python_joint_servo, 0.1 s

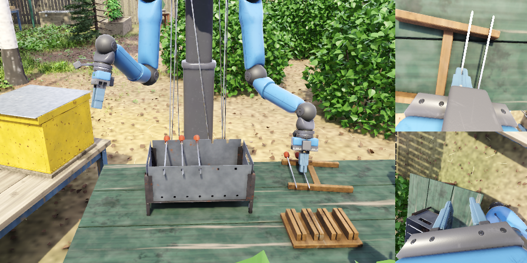R joints 25 2 127 0 -106 -140, 449 -387 278, 35 -16 -92, -86 -45 -25, 40. L joints 30 5 77 13 -67 -41, 486 399 27, 34 -4 -94, -12 -99 0, 3. Torso joints 769. Base. Camera 1644 -37 687, -92 2 -40, 2 100 1
right.servo_j([0.436, 0.036, 2.218, 0.000, -1.854, -2.446])
right.gripper.move(0.040)
left.servo_j([0.527, 0.095, 1.345, 0.228, -1.163, -0.712])
left.gripper.move(0.003)
torso.move(0.769)
base.move(0.000, 0.000, 0.000)

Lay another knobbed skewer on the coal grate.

right.servo_j([0.437, 0.036, 2.218, 0.000, -1.854, -2.447])
left.servo_j([0.524, 0.086, 1.398, 0.223, -1.204, -0.698])
left.gripper.move(0.000)
